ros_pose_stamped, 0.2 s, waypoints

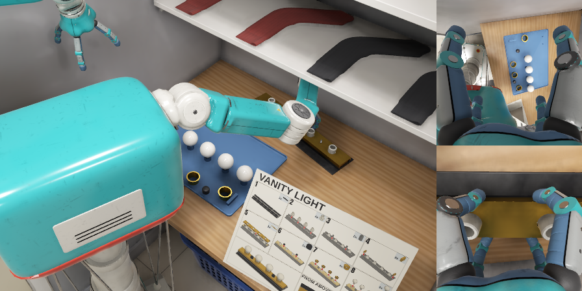R 120 -777 33, -1 0 -100, 80 -60 0, 80, tips 0 -47 123, 47 0 123, 0 46 123, -46 0 123. L 272 -140 510, 32 -19 -93, 78 -50 37, 126, tips 0 73 123, 73 0 123, 0 -73 123, -73 0 123. Base. Camera -698 70 1157, 58 -36 -73, -51 -86 2
right_pose: {position: {x: 0.1202, y: -0.7774, z: 0.0329}, orientation: {x: -0.893, y: -0.450, z: 0.003, w: 0.001}}
right_gripper: {position: 0.0802}
right_thumb: {thumb_x: 0.0000, thumb_y: -0.0475, thumb_z: 0.1231}
right_index: {index_x: 0.0468, index_y: 0.0000, index_z: 0.1230}
right_middle: {middle_x: 0.0000, middle_y: 0.0462, middle_z: 0.1229}
right_ring: {ring_x: -0.0456, ring_y: 0.0000, ring_z: 0.1229}
left_pose: {position: {x: 0.2722, y: -0.1403, z: 0.5104}, orientation: {x: 0.861, y: 0.472, z: 0.098, w: 0.162}}
left_gripper: {position: 0.1261}
left_thumb: {thumb_x: 0.0000, thumb_y: 0.0727, thumb_z: 0.1231}
left_index: {index_x: 0.0728, index_y: 0.0000, index_z: 0.1231}
left_middle: {middle_x: 0.0000, middle_y: -0.0728, middle_z: 0.1231}
left_ring: {ring_x: -0.0728, ring_y: 0.0000, ring_z: 0.1231}
base: {forward: 0.0000, left: 0.0000, turn_left: 0.000}

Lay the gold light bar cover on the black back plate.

right_pose: {position: {x: 0.1212, y: -0.7767, z: 0.0333}, orientation: {x: -0.894, y: -0.449, z: 0.007, w: 0.002}}
right_gripper: {position: 0.0871}
right_thumb: {thumb_x: 0.0000, thumb_y: -0.0516, thumb_z: 0.1231}
right_index: {index_x: 0.0506, index_y: 0.0000, index_z: 0.1232}
right_middle: {middle_x: 0.0000, middle_y: 0.0503, middle_z: 0.1232}
right_ring: {ring_x: -0.0496, ring_y: 0.0000, ring_z: 0.1232}
left_pose: {position: {x: 0.2723, y: -0.1399, z: 0.5101}, orientation: {x: 0.862, y: 0.471, z: 0.096, w: 0.160}}
base: {forward: 0.0003, left: 0.0000, turn_left: 0.000}
